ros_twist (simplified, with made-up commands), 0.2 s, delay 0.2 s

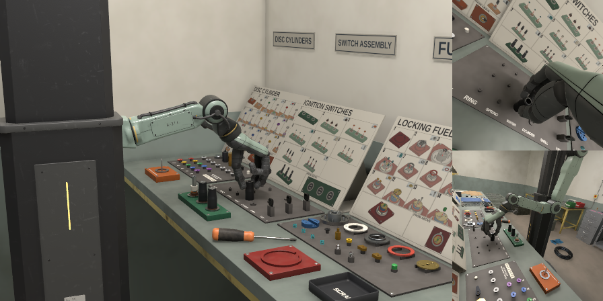R 101 -533 876, 0 0 -100, 10 -100 0, 18, tips 20 35 149, 31 71 150, 8 74 150, -13 48 80. Base. Camera -1456 63 1347, 92 -31 -22, -32 -95 -1

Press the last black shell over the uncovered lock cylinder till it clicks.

twist: {linear: {x: 0.000, y: 0.000, z: 0.012}, angular: {x: 0.00, y: 0.00, z: 0.00}}
gripper: {position: 0.000}
thumb: {thumb_x: 0.000, thumb_y: 0.015, thumb_z: -0.008}
index: {index_x: -0.004, index_y: -0.015, index_z: -0.007}
middle: {middle_x: 0.001, middle_y: -0.012, middle_z: -0.004}
ring: {ring_x: 0.000, ring_y: 0.000, ring_z: -0.009}
cmd_vel: {linear: {x: 0.000, y: 0.000}, angular: {z: 0.00}}
